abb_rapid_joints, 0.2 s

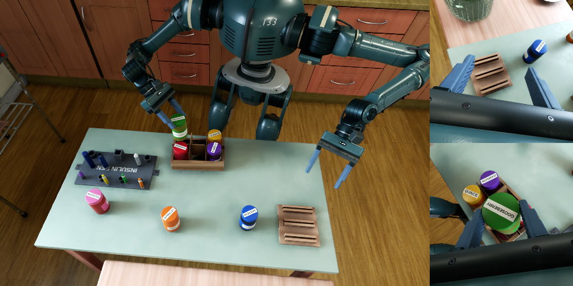R joints 29 45 -23 117 -91 81 -39, 413 -131 203, 9 72 -69, 99 -12 0, 51. L joints 100 98 -109 130 -124 39 36, 443 366 230, 75 -14 -64, -18 -98 0, 76. Torso joints 434. Base. Camera 934 245 909, -55 -24 -80, -42 91 1
T_ROB_R: MoveAbsJ [28.5,44.6,-23.3,116.6,-91.4,81.0,-38.7], vmax, fine, tool0;
T_ROB_R: g_MoveTo 51.5;
T_ROB_L: MoveAbsJ [99.5,98.3,-108.7,130.4,-124.3,39.5,36.5], vmax, fine, tool0;
T_ROB_L: g_MoveTo 76.5;
Set_torso [434.4];
Set_base [0.0,0.0,0.0];

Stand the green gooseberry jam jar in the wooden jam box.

T_ROB_R: MoveAbsJ [30.0,42.8,-25.2,116.8,-93.2,80.8,-36.8], vmax, fine, tool0;
T_ROB_R: g_MoveTo 41.6;
T_ROB_L: MoveAbsJ [99.5,98.4,-108.7,130.4,-124.3,39.4,36.4], vmax, fine, tool0;
Set_base [-0.1,-0.2,0.0];
